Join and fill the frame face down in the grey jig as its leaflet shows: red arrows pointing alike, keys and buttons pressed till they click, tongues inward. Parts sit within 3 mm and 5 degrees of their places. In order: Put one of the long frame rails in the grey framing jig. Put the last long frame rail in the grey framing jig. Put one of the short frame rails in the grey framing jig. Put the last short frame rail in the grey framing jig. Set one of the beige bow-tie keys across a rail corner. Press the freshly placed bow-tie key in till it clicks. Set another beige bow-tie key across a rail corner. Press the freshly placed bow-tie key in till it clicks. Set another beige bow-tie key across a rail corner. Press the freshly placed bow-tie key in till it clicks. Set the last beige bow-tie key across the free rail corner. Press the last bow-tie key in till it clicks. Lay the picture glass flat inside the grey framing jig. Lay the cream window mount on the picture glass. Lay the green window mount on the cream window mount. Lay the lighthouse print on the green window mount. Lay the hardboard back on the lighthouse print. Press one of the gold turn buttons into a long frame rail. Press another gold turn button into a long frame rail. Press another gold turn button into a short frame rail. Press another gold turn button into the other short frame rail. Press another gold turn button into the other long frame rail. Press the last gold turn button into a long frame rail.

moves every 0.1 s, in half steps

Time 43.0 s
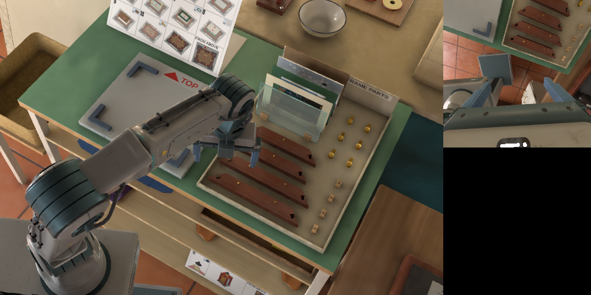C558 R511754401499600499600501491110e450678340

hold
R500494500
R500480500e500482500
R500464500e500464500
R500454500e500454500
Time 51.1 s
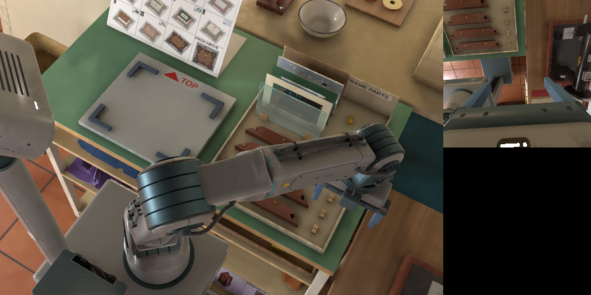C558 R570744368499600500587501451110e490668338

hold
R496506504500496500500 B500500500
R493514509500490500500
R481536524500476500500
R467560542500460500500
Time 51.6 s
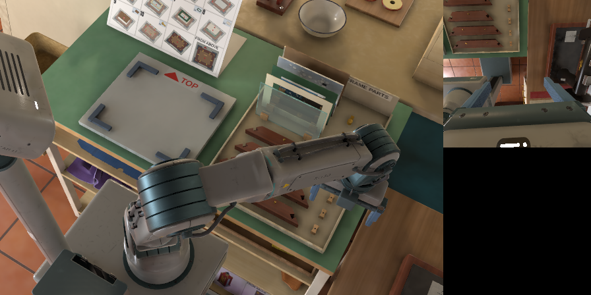C558 R569748370499600500591501459110e490669336

R450580560500442500500
R442590573500428500500
R435596582500420498500
R431598584502418500460
R431596584502418500460
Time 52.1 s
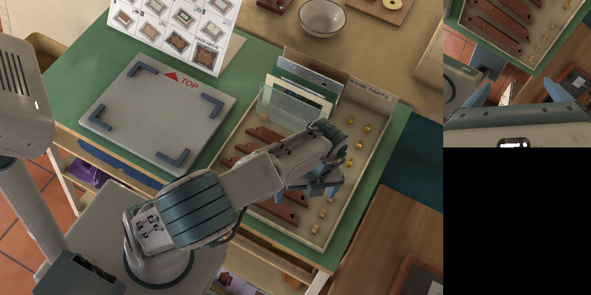C558 R554771389500600499598501520098e499672334

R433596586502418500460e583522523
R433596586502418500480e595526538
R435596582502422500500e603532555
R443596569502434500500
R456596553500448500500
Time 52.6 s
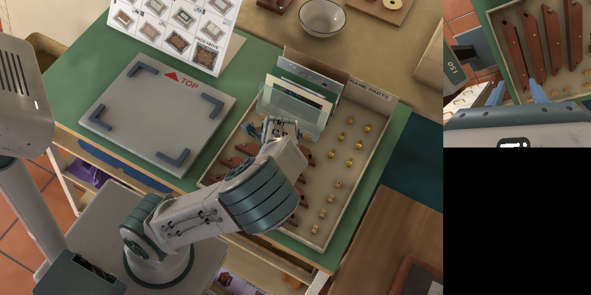C558 R538796409500600500563500578050e523678345

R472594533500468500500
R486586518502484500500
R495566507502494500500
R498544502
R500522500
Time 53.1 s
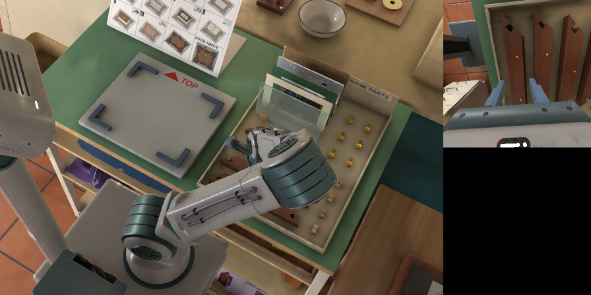C558 R534815414499600500549500587050e538688359

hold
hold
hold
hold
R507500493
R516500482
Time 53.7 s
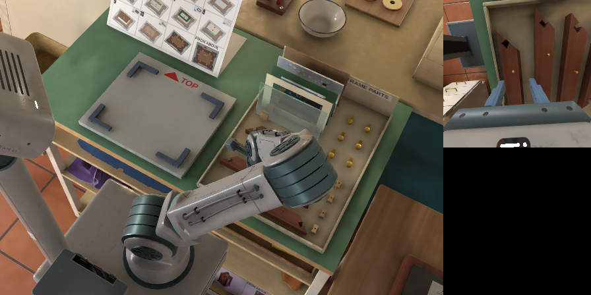C558 R534816413500600500550500587050e539688359

R525500471498498500500
R530500466
R521500475
R511500487
hold
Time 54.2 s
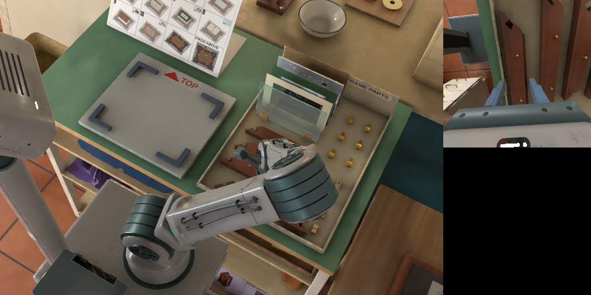C558 R539816407499600499549501587050e539689353

hold
hold
R500504500
R500510500
R500522500
R498530502
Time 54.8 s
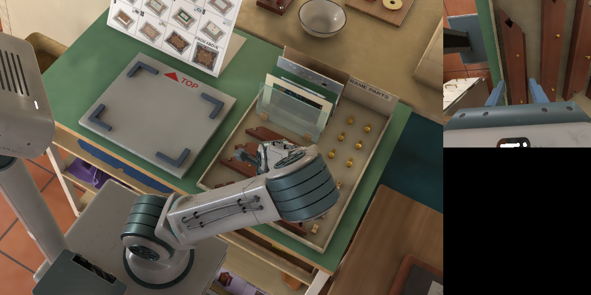C558 R539818407499600499549501587050e540690354

R498526502
R500516502e510508513
R500508498e501502506
Re498500504
hold
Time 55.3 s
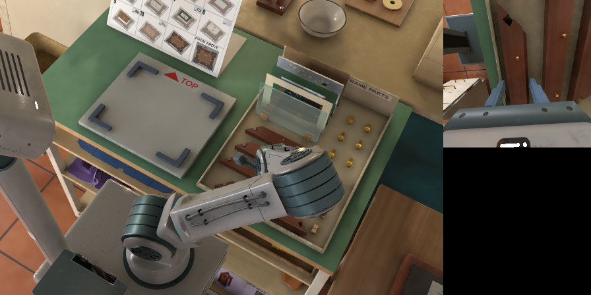C558 R539822407500600499549501587050e543692356

R500498500500500500476
hold
hold
hold
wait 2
R500494500
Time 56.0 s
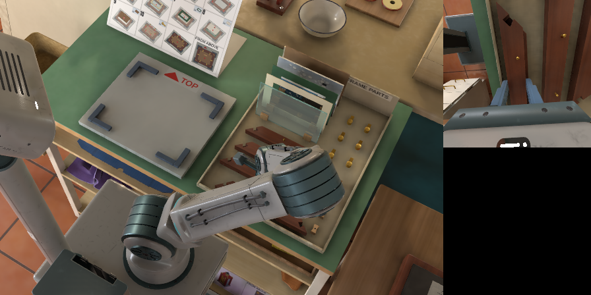C558 R539822407499600499549501587035e543692356

R500484500
R496464504
R491444511
R477432529
R459432549500500502500e459464513
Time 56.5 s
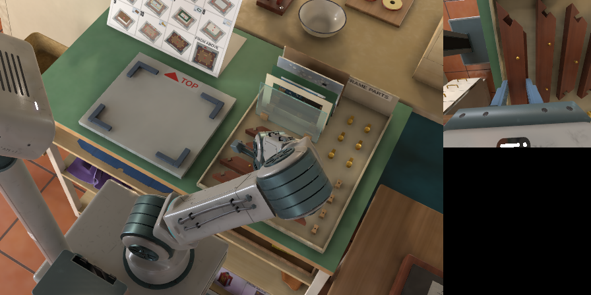C558 R536810411500600499549501587035e536686353

R436450572
R419470588
R408488591500500504500
R401494588502500504500
R396498580502500504500e487502594
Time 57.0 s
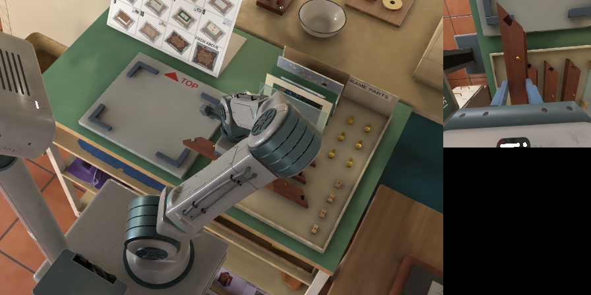C558 R515804433498600500549501587035e532683371

R394500576
R389500571502500502500
R387500565502500504500
R384498557
R381498554
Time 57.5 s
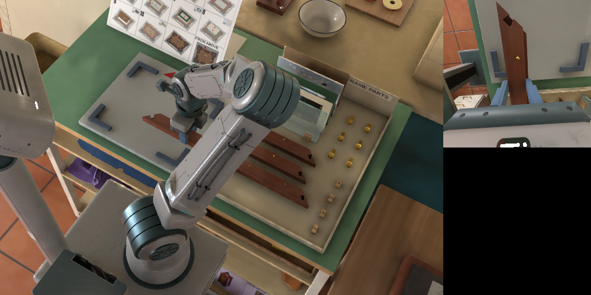C558 R487804450497600501549501587035e526684395

R379500548500500502500
R376500540502500504500e461522583
R383500531e466526574
R394502524e486544574
R421516517500502502500e525580576
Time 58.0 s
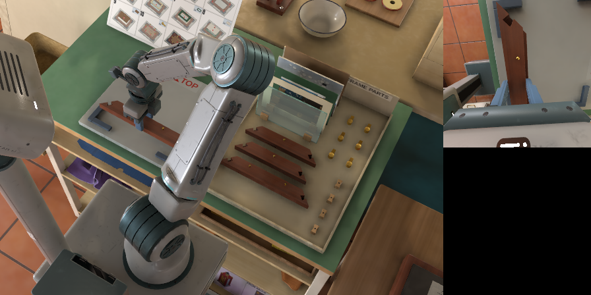C558 R457805459496600502549500587035e517691416

R451530512e556610572
R479534506e554602554
R492528503e536570532
R498516500e516534514
R500506498
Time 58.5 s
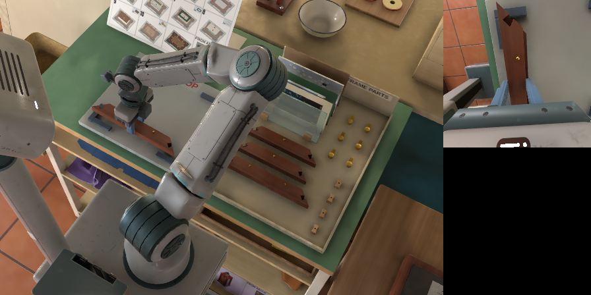C558 R453812460495600502550501587035e527711428

hold
hold
R502504502
R506508503e504510504
R506508501500500498500e506510503
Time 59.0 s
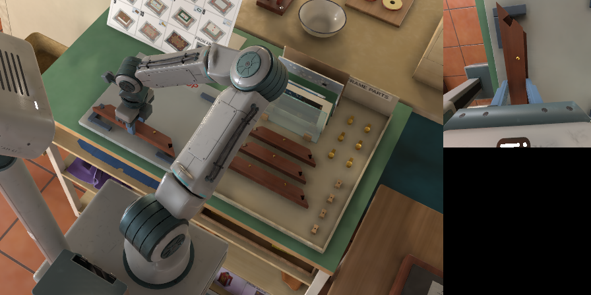C558 R454813461495600502550501587035e527712429

R504504502e504508504
R500506500e505512506
R500512500e507520507
R502516500e511522507
R502514500e509522507
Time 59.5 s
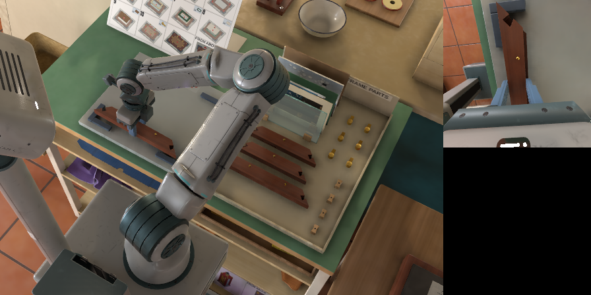C558 R454816461496600502549500587035e528716430

R502508498e508514503
R504504496e506508499
R504504496500500498500e506514503
R502508498498500496500e508534513
R500510498495500493500e512556521
